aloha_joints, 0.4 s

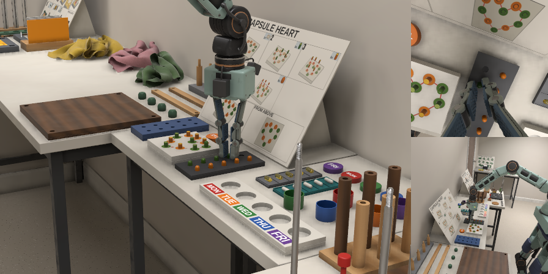R joints 32 66 26 74 -34 48 -26, 608 -168 33, 0 -1 -100, 51 -86 1, 12. Torso joints 436. Base. Camera -197 -1340 535, 51 80 -32, 84 -54 0
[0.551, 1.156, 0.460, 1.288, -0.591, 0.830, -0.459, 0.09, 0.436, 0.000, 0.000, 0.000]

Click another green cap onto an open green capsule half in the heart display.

[0.551, 1.156, 0.461, 1.288, -0.591, 0.831, -0.459, 0.00, 0.436, 0.000, 0.000, 0.000]
